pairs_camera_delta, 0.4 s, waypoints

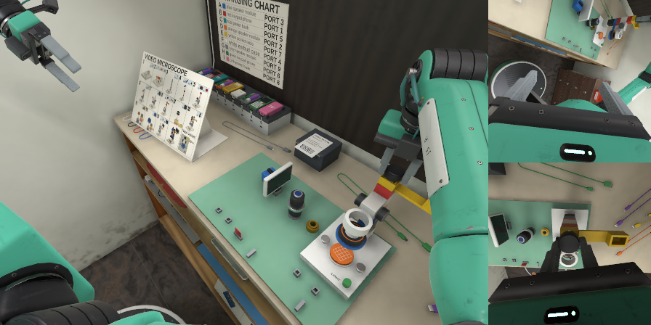R 301 20 525, 6 69 72, 79 41 -45, 33. L -378 -189 578, 64 69 34, 55 -9 -83, 110. Camera 651, -3 -73 -68

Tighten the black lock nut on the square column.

R: position x=-1 y=-3 z=+3 rotation rx=+1.3 ry=+35.9 rz=+34.8 grip=-5 | L: position x=+0 y=+0 z=+0
